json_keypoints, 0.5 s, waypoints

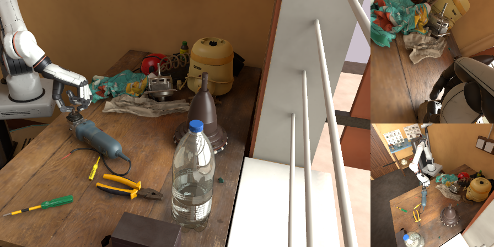R 375 -487 827, 6 -29 -95, 98 21 -1, 0, tips 24 54 155, 26 80 157, 9 61 101, -14 58 90, -30 55 82. Base. Camera 589 -1586 1511, 14 81 -56, 99 -15 3
{"arm": {"points": [367.6, -452.1, 941.4, 364.9, -489.5, 827.0, 384.4, -485.3, 826.9], "thumb": [24.1, 53.6, 154.7], "index": [26.2, 80.2, 157.3], "middle": [9.0, 61.1, 100.5], "ring": [-13.8, 57.6, 89.7], "little": [-30.1, 54.7, 81.6]}, "base": [0.0, 0.0, 0.000]}

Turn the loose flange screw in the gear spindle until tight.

{"arm": {"points": [367.3, -453.9, 940.0, 364.9, -489.6, 825.0, 384.4, -485.1, 824.9], "thumb": [24.1, 58.6, 154.7], "index": [26.2, 74.2, 156.3], "middle": [9.1, 62.0, 105.1], "ring": [-13.8, 57.5, 93.7], "little": [-29.8, 55.6, 84.5]}, "base": [-0.1, 0.1, 0.000]}
